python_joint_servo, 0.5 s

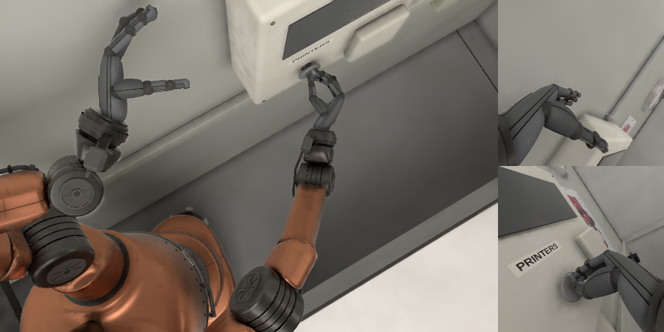R joints -21 81 3 61 131 46 -78, 617 280 1363, -7 100 0, 99 7 9, 2, tips 13 31 104, 18 45 105, 4 45 104, -11 42 102. L joints 12 -35 18 142 50 -51 26, 358 303 1727, 100 0 8, 1 -98 -20, 81, tips 13 10 103, 18 -89 104, 3 -89 105, -11 -90 102. Torso joints 465. Camera 356 49 2292, 6 13 -99, 90 -43 0
right.servo_j([-0.365, 1.405, 0.052, 1.070, 2.280, 0.795, -1.370])
right.gripper.move(0.002)
right.move_thumb(0.013, 0.031, 0.104)
right.move_index(0.018, 0.045, 0.105)
right.move_middle(0.004, 0.045, 0.104)
right.move_ring(-0.011, 0.042, 0.102)
left.servo_j([0.201, -0.610, 0.319, 2.484, 0.870, -0.890, 0.453])
left.gripper.move(0.081)
left.move_thumb(0.013, 0.010, 0.103)
left.move_index(0.018, -0.089, 0.104)
left.move_middle(0.003, -0.089, 0.105)
left.move_ring(-0.011, -0.090, 0.102)
torso.move(0.465)

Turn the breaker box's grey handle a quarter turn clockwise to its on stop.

right.servo_j([-0.360, 1.340, 0.100, 1.088, 2.072, 0.523, -0.908])
right.gripper.move(0.000)
right.move_thumb(0.013, 0.065, 0.083)
right.move_index(0.016, 0.025, 0.094)
right.move_middle(0.004, 0.037, 0.101)
right.move_ring(-0.008, 0.031, 0.095)
left.servo_j([0.201, -0.609, 0.315, 2.483, 0.867, -0.888, 0.454])
